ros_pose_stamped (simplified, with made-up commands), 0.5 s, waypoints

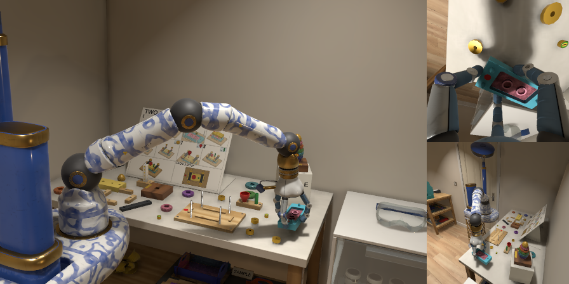R 399 -531 60, 6 -10 -99, 99 -8 7, 62, tips 0 -38 146, 34 19 146, -34 19 146. Base. Camera -925 -798 708, 89 36 -29, 39 -92 4
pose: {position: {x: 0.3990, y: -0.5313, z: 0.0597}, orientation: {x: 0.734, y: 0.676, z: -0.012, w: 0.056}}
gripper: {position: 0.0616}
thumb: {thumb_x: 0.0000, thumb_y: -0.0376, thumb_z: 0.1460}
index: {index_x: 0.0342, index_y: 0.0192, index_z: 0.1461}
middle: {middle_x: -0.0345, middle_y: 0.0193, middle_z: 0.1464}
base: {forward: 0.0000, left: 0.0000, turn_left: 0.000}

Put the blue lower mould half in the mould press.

pose: {position: {x: 0.3977, y: -0.4427, z: 0.1067}, orientation: {x: 0.825, y: 0.497, z: 0.029, w: 0.267}}
gripper: {position: 0.0466}
thumb: {thumb_x: 0.0000, thumb_y: -0.0279, thumb_z: 0.1437}
index: {index_x: 0.0185, index_y: 0.0121, index_z: 0.1414}
middle: {middle_x: -0.0176, middle_y: 0.0129, middle_z: 0.1424}
base: {forward: -0.0001, left: 0.0001, turn_left: 0.000}
